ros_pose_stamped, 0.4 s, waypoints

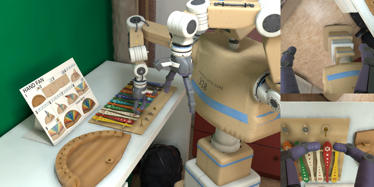R 248 -355 812, 0 0 -100, 79 61 0, 23, tips 0 -21 130, 0 19 130. L 373 168 1168, 0 0 -100, 0 -100 0, 126, tips 0 75 146, 0 -74 147. Base. Camera 903 969 1678, -39 -80 -46, -90 44 0
right_pose: {position: {x: 0.2483, y: -0.3553, z: 0.8118}, orientation: {x: 0.439, y: 0.899, z: 0.000, w: 0.001}}
right_gripper: {position: 0.0225}
right_thumb: {thumb_x: 0.0000, thumb_y: -0.0206, thumb_z: 0.1301}
right_index: {index_x: 0.0000, index_y: 0.0186, index_z: 0.1304}
left_pose: {position: {x: 0.3731, y: 0.1676, z: 1.1679}, orientation: {x: -1.000, y: 0.000, z: 0.001, w: 0.001}}
left_gripper: {position: 0.1261}
left_thumb: {thumb_x: 0.0000, thumb_y: 0.0746, thumb_z: 0.1460}
left_index: {index_x: 0.0000, index_y: -0.0740, index_z: 0.1466}
base: {forward: 0.0000, left: 0.0000, turn_left: 0.000}

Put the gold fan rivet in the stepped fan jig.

right_pose: {position: {x: 0.2429, y: -0.3540, z: 0.8060}, orientation: {x: 0.439, y: 0.899, z: 0.000, w: 0.000}}
right_gripper: {position: 0.0233}
right_thumb: {thumb_x: 0.0000, thumb_y: -0.0200, thumb_z: 0.1298}
right_index: {index_x: 0.0000, index_y: 0.0198, index_z: 0.1309}
left_pose: {position: {x: 0.3731, y: 0.1677, z: 1.1679}, orientation: {x: -1.000, y: 0.000, z: 0.000, w: 0.000}}
